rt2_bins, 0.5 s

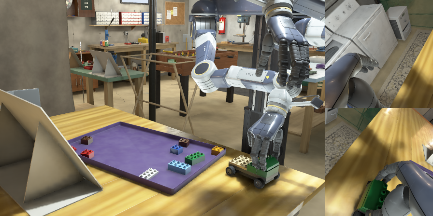R 298 338 1037, 1 7 -100, 99 12 2, 58, tips 15 10 125, 24 82 125, 6 82 125, -10 40 60, -21 41 54. L 405 401 1299, 15 -7 -99, -39 -92 1, 96, tips 15 12 123, 21 -106 124, 4 -106 125, -13 -107 122, -28 -104 102. Base. Camera 1008 854 1426, -54 -80 -27, -83 56 1

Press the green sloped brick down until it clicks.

0 128 128 118 118 127 128 142 128 128 128 128 128 128 128 128 128 128 129 126 128 129 126 128 128 128 128 128 128 0 128 128 128 128 128 128 128 128 128 128 128 128 128 128 128 128 128 128
